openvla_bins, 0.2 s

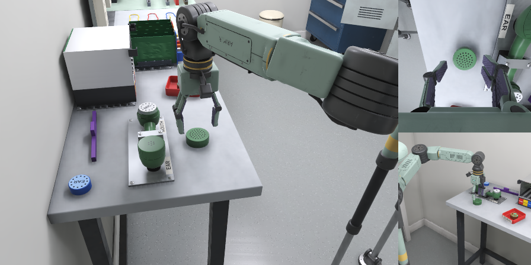R -4 -26 794, -1 80 60, -97 13 -18, 74. Base. Camera 514, 0 -80 -60

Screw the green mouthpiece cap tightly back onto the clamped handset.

128 139 136 128 128 128 158 128 128 128
